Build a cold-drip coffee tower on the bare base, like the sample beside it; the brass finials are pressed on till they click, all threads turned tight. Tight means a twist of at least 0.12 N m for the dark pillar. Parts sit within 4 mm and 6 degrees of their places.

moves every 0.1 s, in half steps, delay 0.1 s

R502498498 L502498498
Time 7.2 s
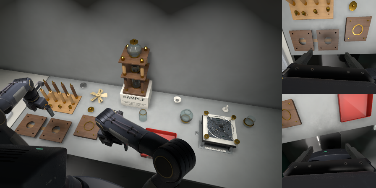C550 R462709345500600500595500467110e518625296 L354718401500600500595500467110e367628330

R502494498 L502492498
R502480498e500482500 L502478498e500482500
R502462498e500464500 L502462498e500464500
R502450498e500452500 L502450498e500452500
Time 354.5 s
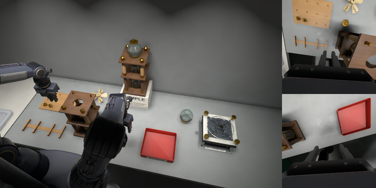C550 R470713370500600500591500459070e472610305 L368709415500600499599500489016e331610357

L440576552502460502505
L440574552502460500500
L438576553500460500503
L440574552500462500500
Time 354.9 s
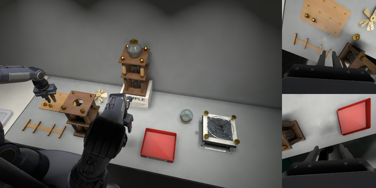C550 R470713370500600500591500459070e472610305 L355725427500600500598500518024e335615369

L440574552502462500500
L441572550502462500500
L440574550502460500505
L440574552502460502500
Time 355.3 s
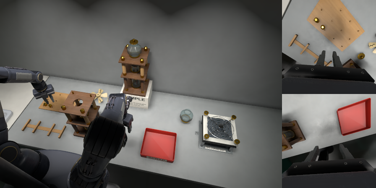C550 R470713370500600500591500459070e472610305 L343741438500600499589500545029e335624382

L441572550500462502500
L447566547500464500500
L452560541502468500503
L464544531502476500500
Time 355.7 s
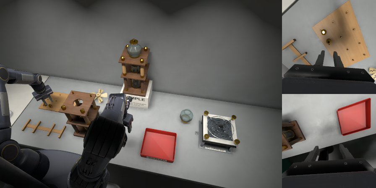C550 R470713370500600500591500459070e472610305 L331756448500600499574501567032e334637395

L477526517502486500500
L489510507
hold
hold
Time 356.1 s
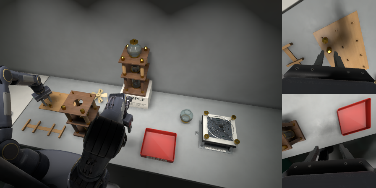C550 R470713370500600500591500459070e472610305 L326761452500600500568500574032e332644400

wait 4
L502498500
L502496500
hold
hold
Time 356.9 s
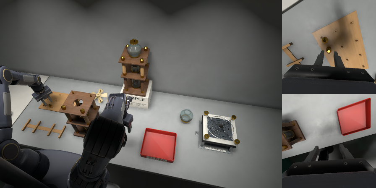C550 R470713370500600500591500459070e472610305 L327761452500600500568500573032e332643399

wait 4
L500510498500498500500
L499522496
L499534496
L501540496
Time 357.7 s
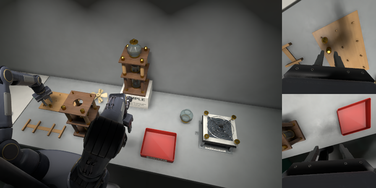C550 R470713370500600500591500459070e472610305 L327762452500600500567500574032e332645400

L500532498
L500520498
L500508498
hold
